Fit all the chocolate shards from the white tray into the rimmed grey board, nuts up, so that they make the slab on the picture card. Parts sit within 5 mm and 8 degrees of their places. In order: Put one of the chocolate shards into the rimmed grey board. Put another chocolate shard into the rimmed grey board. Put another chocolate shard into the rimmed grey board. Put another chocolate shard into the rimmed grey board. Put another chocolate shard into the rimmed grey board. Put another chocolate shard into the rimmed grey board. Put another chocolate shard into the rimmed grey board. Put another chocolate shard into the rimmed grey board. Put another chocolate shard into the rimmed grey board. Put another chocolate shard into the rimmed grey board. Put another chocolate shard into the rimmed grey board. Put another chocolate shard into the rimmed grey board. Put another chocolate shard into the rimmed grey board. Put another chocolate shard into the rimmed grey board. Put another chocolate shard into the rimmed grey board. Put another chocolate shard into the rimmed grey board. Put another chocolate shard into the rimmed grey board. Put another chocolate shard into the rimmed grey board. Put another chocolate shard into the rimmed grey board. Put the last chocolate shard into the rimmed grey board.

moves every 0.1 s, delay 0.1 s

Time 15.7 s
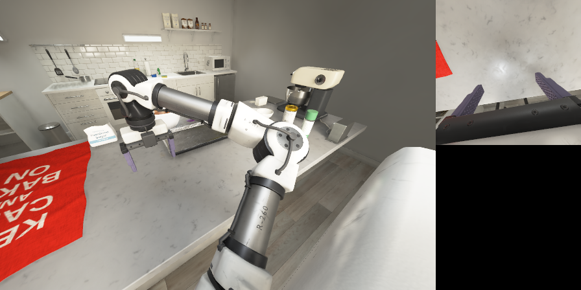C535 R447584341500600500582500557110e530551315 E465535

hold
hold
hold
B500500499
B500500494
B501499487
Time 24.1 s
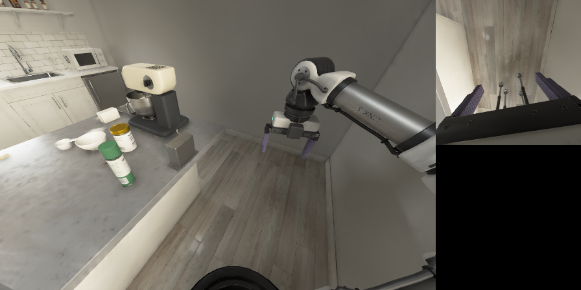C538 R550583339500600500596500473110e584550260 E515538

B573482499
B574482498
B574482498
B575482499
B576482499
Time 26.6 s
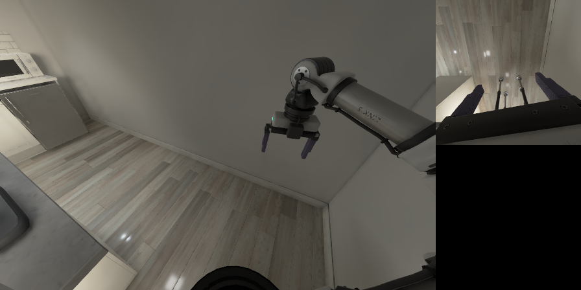C538 R550583339500600500596500473110e583550260 E515538

B546489499
B543490499
B539490499
B536491499
B533492499
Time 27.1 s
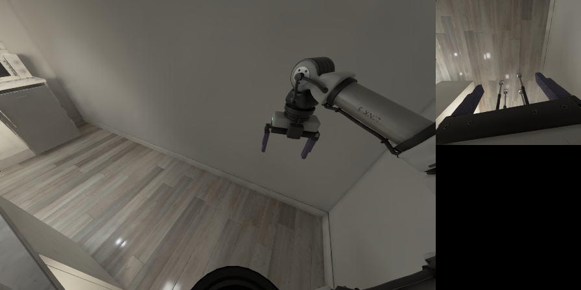C538 R550583339500600500596500473110e584550259 E515538

B530493499
B527494500
B524495500
B520495499
B516496499
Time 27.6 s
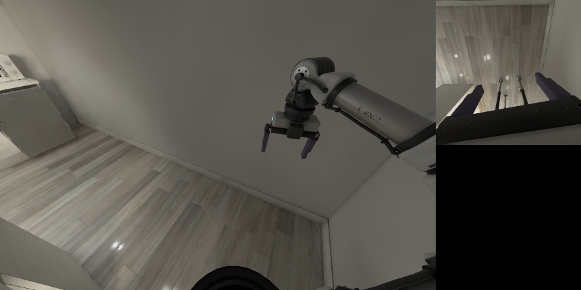C538 R550583339500600500596500473110e584550260 E515538

B512497500
B509498500
B506499500
hold
B503499503
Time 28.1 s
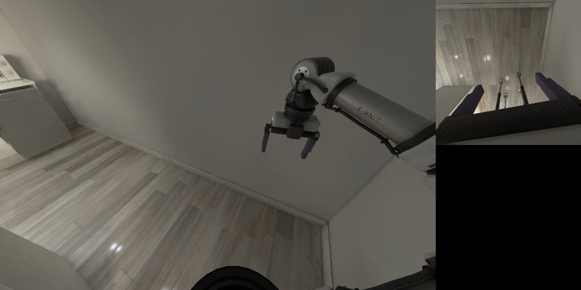C538 R550583339500600500596500473110e584550260 E515538

B508498509
B514497515
B520495521
B526494526
B531494532
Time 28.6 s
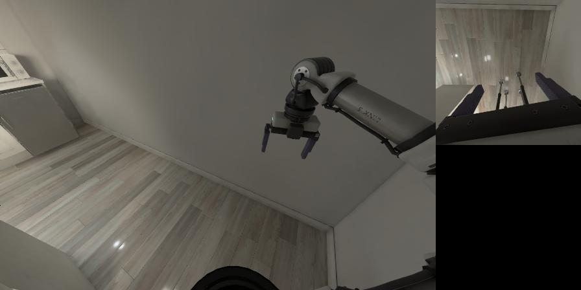C538 R550583339500600500596500473110e584550260 E515538

B536493537
B541492542
B546491547
B550491552
B554491556
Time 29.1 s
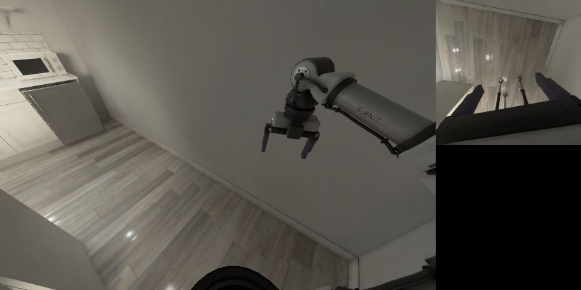C538 R550583339500600500596500473110e583550264 E515538

B558490560
B561490563
B564489567
B567489570
B570488572
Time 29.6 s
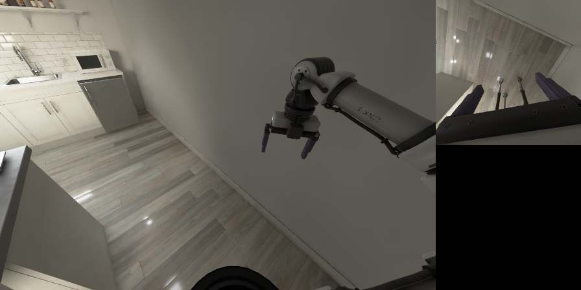C538 R550583339500600500596500473110e583550260 E515538

B572488573
B573489575
B574489577
B574488577
B574488577
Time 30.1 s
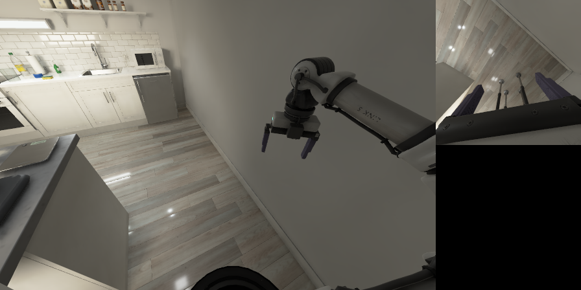C538 R550583339500600500596500473110e584550260 E515538

B574488577
B574488576
B573489575
B571489573
B568489571
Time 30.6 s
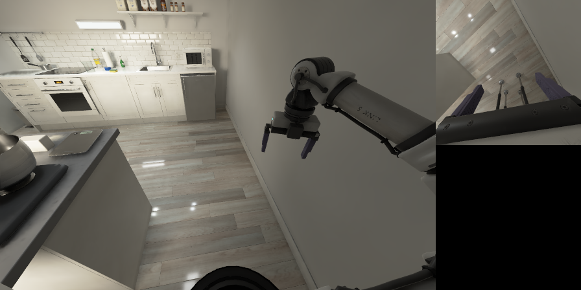C538 R550583339500600500596500473110e583550266 E515538

B566489568
B563489565
B560489562
B556490558
B552491554
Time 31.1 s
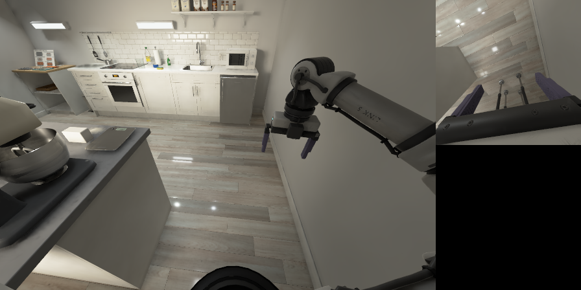C538 R550583339500600500596500473110e583550260 E515538

B548491550
B543492545
B538493540
B533493535
B528494529
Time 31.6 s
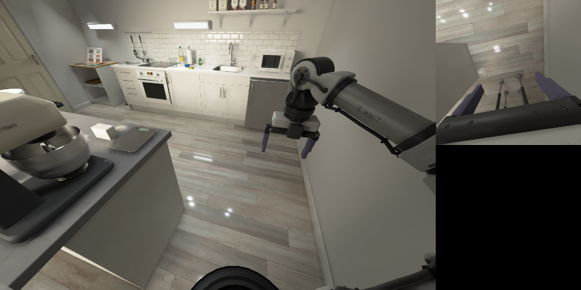C538 R550583339500600500596500473110e583550260 E515538

B523495524
B517496518
B512497512
B506499506
hold
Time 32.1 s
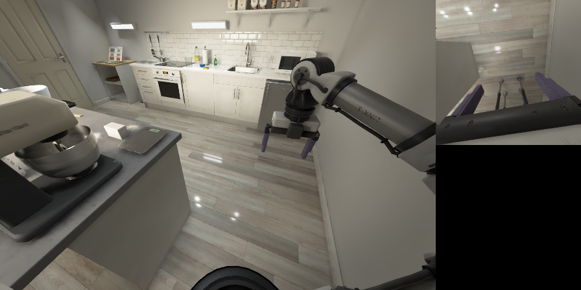C538 R550583339500600500596500473110e584550260 E515538

hold
hold
hold
hold
hold
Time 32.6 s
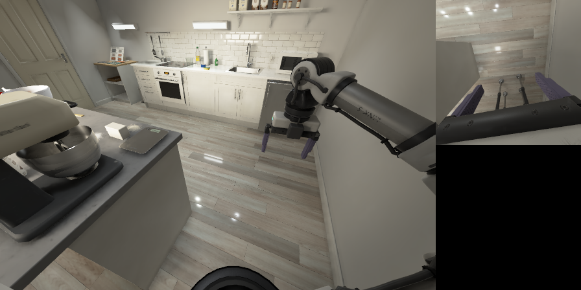C538 R550583339500600500596500473110e584550260 E515538

hold
B503500500
B509500500
B515499500
B521499500
B527498500
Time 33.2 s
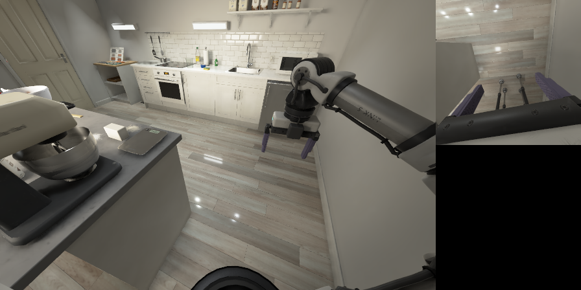C538 R550583339500600500596500473110e584550260 E515538

B532498500
B537498500
B542498500
B548498500
B552497500
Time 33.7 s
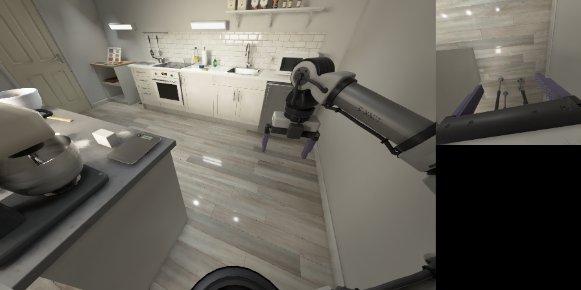C538 R550583339500600500596500473110e584550260 E515538

B556497500
B560497500
B563497500
B566496500
B569496499
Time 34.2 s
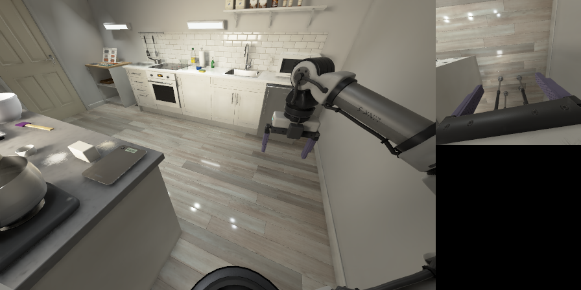C538 R550583339500600500596500473110e584550260 E515538

B571496499
B573496500
B574496500
B575496500
B575496500
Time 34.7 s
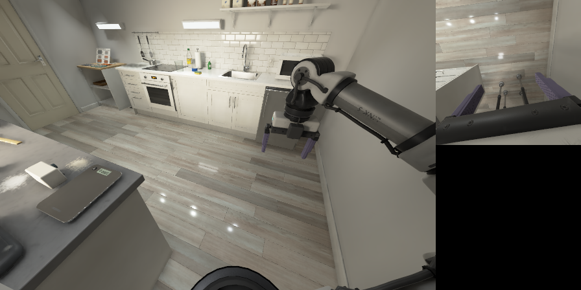C538 R550583339500600500596500473110e584550260 E515538

B575496500
B574496500
B573496500
B571497500
B570497500
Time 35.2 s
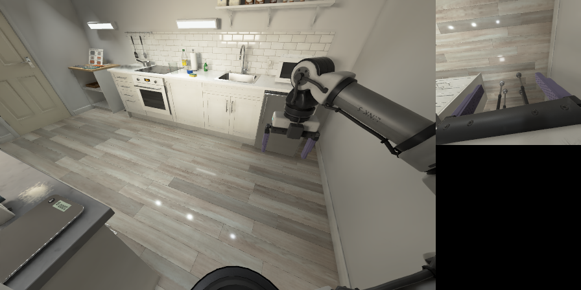C538 R550583339500600500596500473110e584550260 E515538

B567496500
B564496500
B560497500
B557497500
B553497500
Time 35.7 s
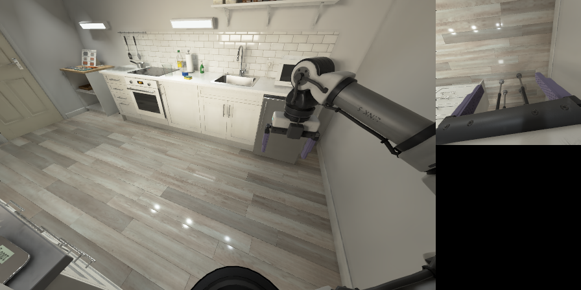C538 R550583339500600500596500473110e583550260 E515538

B549497499
B544498499
B538498500
B533499500
B528499500
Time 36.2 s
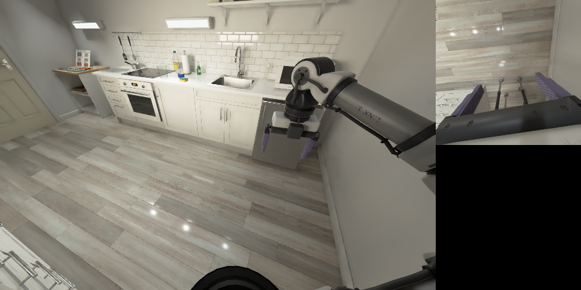C538 R550583339500600500596500473110e584550259 E515538

B522499500
B516499500
B510499500
B505499500
B503500502
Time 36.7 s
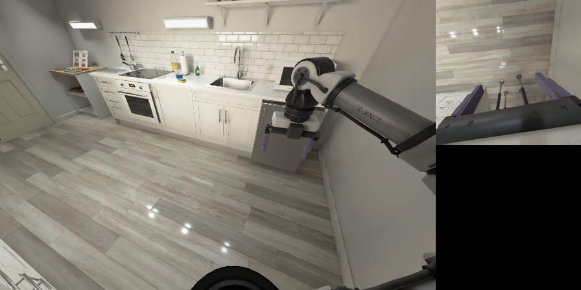C538 R550583339500600500596500473110e584550260 E515538

B506500507
B512499512
B519499517
B525499522
B530499527
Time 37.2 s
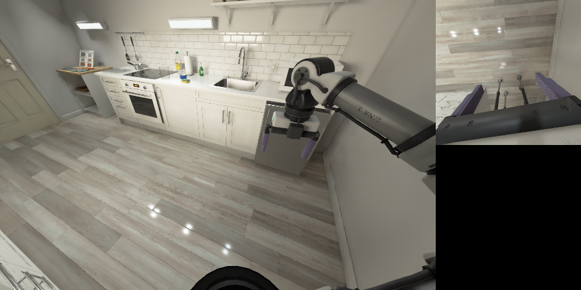C538 R550583339500600500596500473110e584550260 E515538

B534498532
B539498537
B544499541
B548499545
B552499549
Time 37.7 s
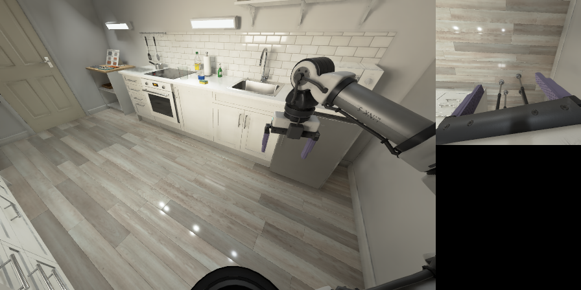C538 R550583339500600500596500473110e583550260 E515538

B556499553
B560499556
B563499559
B566499561
B568499564
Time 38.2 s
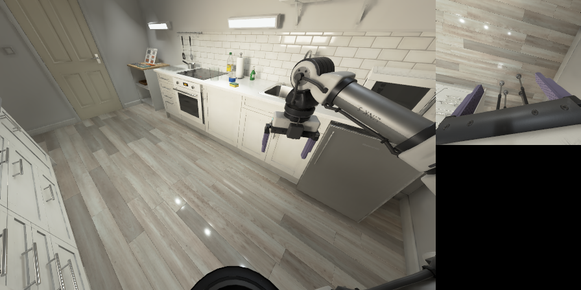C538 R550583339500600500596500473110e584550260 E515538

B570499566
B572500568
B574500569
B575500571
B576499571
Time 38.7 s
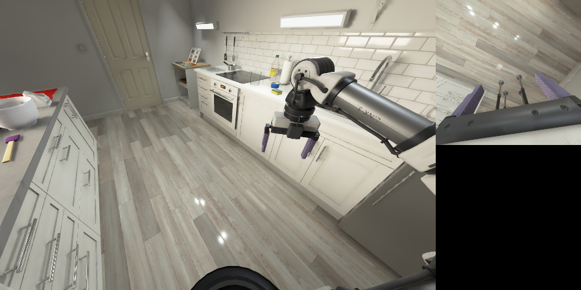C538 R550583339500600500596500473110e583550260 E515538

B576499571
B575500571
B575500570
B574500569
B572499568
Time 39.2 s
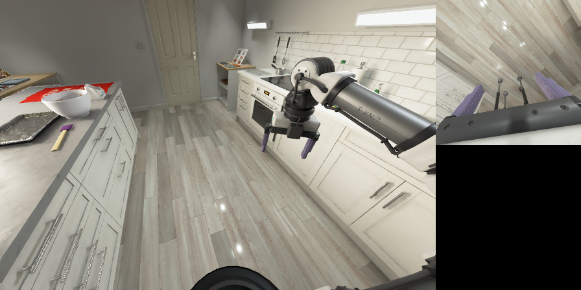C538 R550583339500600500596500473110e584550260 E515538

B570499567
B568499564
B566499562
B563499559
B560499556
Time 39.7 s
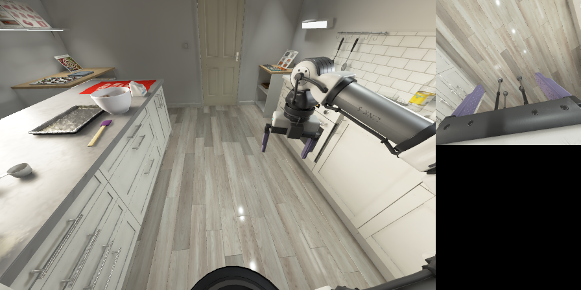C538 R550583339500600500596500473110e583550260 E515538

B556499552
B552499549
B547499545
B543499540
B538498536
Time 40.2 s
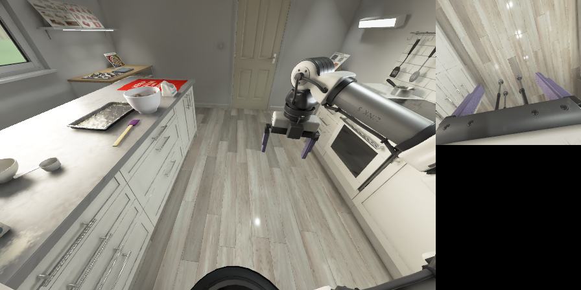C538 R550583339500600500596500473110e583550259 E515538

B534498532
B529499527
B523499522
B517499517
B512499512
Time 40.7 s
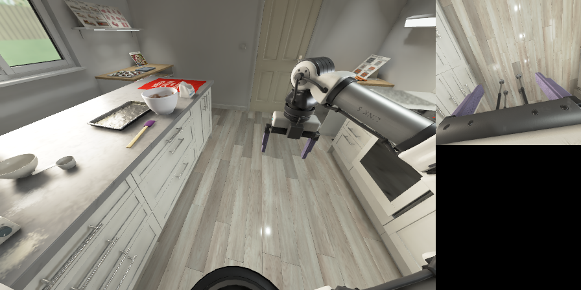C538 R550583339500600500596500473110e584550259 E515538

B507499506
B503500502
B504500500
B508500500
B513499500
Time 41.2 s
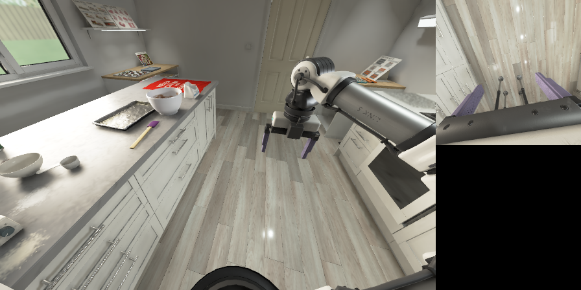C538 R550583339500600500596500473110e584550260 E515538

B517499500
B521499500
B525499500
B530498500
B534498500
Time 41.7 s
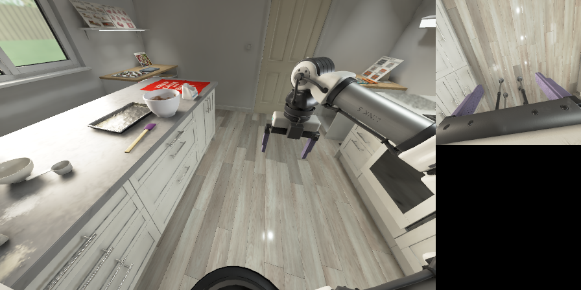C538 R550583339500600500596500473110e584550260 E515538

B538498500
B541498499
B545497499
B549497500
B552497500
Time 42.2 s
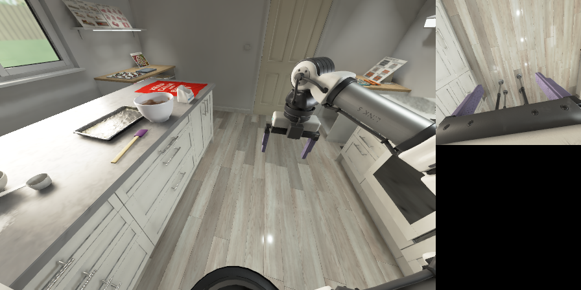C538 R550583339500600500596500473110e585550262 E515538

B555497500
B558497500
B561497500
B564497500
B566497500
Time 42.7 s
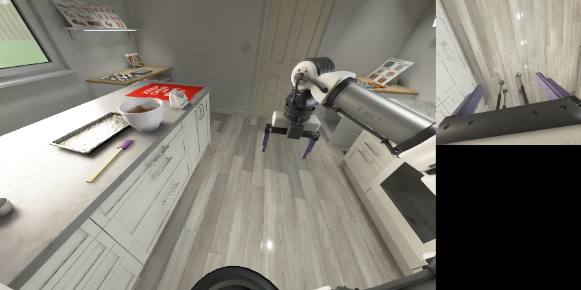C538 R550583339500600500596500473110e585550263 E515538

B568496500
B570496500
B572496500
B574496499
B575496499
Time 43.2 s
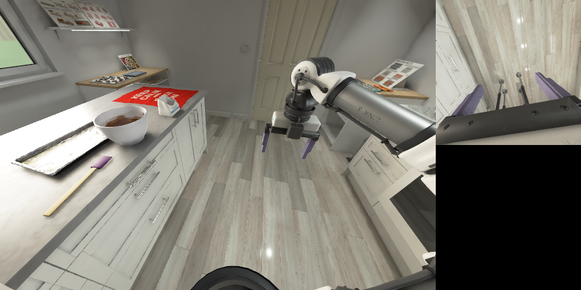C538 R550583339500600500596500473110e584550260 E515538

B576496500
B576496500
B577496500
B577496500
B577496500
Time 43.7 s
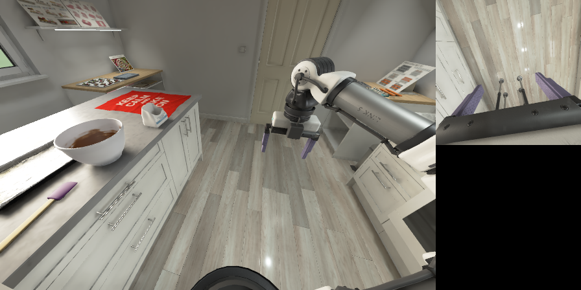C538 R550583339500600500596500473110e584550260 E515538

B576495499
B576495499
B575496500
B574497500
B573496500
